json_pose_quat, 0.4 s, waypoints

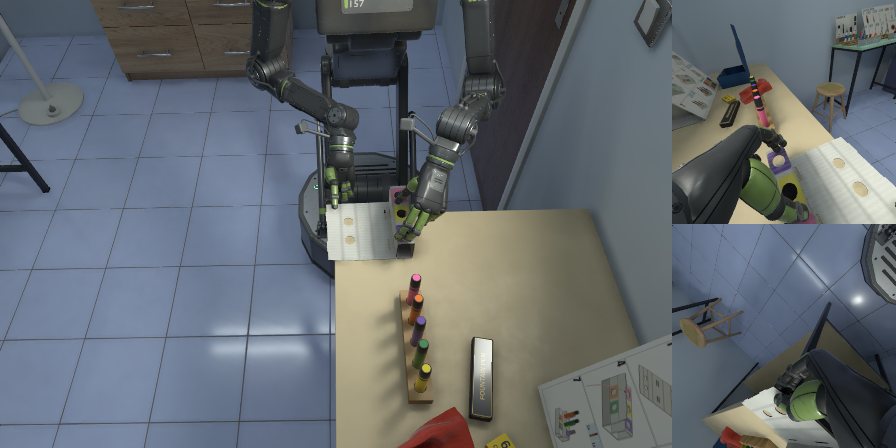R 430 -116 4, 100 1 1, 1 -16 -99, 0, tips 15 42 124, 24 53 125, 7 52 124, -10 41 57, -22 41 52. L 524 29 75, 2 -47 -88, -100 4 -5, 84, tips 17 4 124, 24 -96 126, 8 -94 125, -10 -41 65, -21 -39 59. Base. Camera 1172 -109 967, -58 0 -81, 3 100 -3
{"right": {"position": [0.430, -0.116, 0.004], "rotation": [0.464, -0.538, 0.453, -0.539], "gripper": 0.000, "thumb": [0.015, 0.042, 0.124], "index": [0.024, 0.053, 0.125], "middle": [0.007, 0.052, 0.124], "ring": [-0.010, 0.041, 0.057], "little": [-0.022, 0.041, 0.052]}, "left": {"position": [0.524, 0.029, 0.075], "rotation": [0.156, 0.666, -0.706, 0.184], "gripper": 0.084, "thumb": [0.017, 0.004, 0.124], "index": [0.024, -0.096, 0.126], "middle": [0.008, -0.094, 0.125], "ring": [-0.010, -0.041, 0.065], "little": [-0.021, -0.039, 0.059]}, "base": [0.000, 0.000, 0.000]}

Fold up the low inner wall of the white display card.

{"right": {"position": [0.429, -0.117, 0.008], "rotation": [0.380, -0.597, 0.374, -0.600], "thumb": [0.018, 0.070, 0.110], "index": [0.020, 0.038, 0.119], "middle": [0.005, 0.041, 0.118], "little": [-0.021, 0.041, 0.051]}, "left": {"position": [0.523, 0.028, 0.066], "rotation": [0.156, 0.668, -0.705, 0.179], "gripper": 0.083, "thumb": [0.015, 0.002, 0.124], "middle": [0.007, -0.096, 0.126]}}
